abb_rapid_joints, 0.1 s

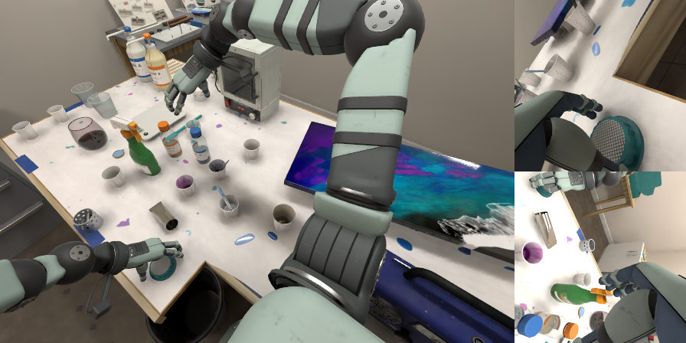R joints 164 45 9 87 16 -53 -118, 533 -383 1132, 42 -10 -90, 17 99 -3, 81, tips 13 -10 103, 18 86 105, 3 89 105, -11 90 102. L joints 125 -8 21 102 -27 -20 -76, 395 -76 881, -3 2 -100, 25 97 1, 81, tips 13 9 104, 20 -87 105, 5 -87 105, -8 -34 56. Torso joints 716. Base. Head -53 50. Camera 103 -99 1446, 39 -50 -78, -80 -60 -1
T_ROB_R: MoveAbsJ [163.7,44.6,8.8,87.3,15.9,-53.1,-118.2], vmax, fine, tool0;
T_ROB_R: g_MoveTo 80.6;
T_ROB_R: Set_thumb [12.5,-10.2,103.3];
T_ROB_R: Set_index [17.7,86.3,105.2];
T_ROB_R: Set_middle [3.2,89.4,105.5];
T_ROB_R: Set_ring [-10.6,89.7,102.2];
T_ROB_L: MoveAbsJ [125.1,-7.7,20.6,101.9,-26.8,-20.2,-75.5], vmax, fine, tool0;
T_ROB_L: g_MoveTo 80.6;
T_ROB_L: Set_thumb [12.8,8.8,103.8];
T_ROB_L: Set_index [20.2,-86.9,104.6];
T_ROB_L: Set_middle [5.5,-87.4,105.2];
T_ROB_L: Set_ring [-8.3,-33.7,55.6];
Set_torso [715.8];
Set_base [0.0,0.0,0.0];
Set_head [-53.1,49.7];

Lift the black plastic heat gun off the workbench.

T_ROB_R: MoveAbsJ [163.9,44.7,8.8,87.5,15.9,-53.1,-118.2], vmax, fine, tool0;
T_ROB_R: Set_thumb [12.6,-10.3,103.6];
T_ROB_R: Set_index [17.9,89.2,104.0];
T_ROB_R: Set_middle [3.8,89.1,105.4];
T_ROB_R: Set_ring [-10.6,89.9,102.1];
T_ROB_L: MoveAbsJ [130.2,-6.3,21.8,104.0,-26.9,-22.6,-73.5], vmax, fine, tool0;
T_ROB_L: Set_thumb [13.0,8.9,103.6];
T_ROB_L: Set_index [20.3,-86.9,104.6];
T_ROB_L: Set_middle [5.4,-87.6,105.2];
T_ROB_L: Set_ring [-8.3,-33.8,55.0];
Set_base [0.2,-0.1,0.0];
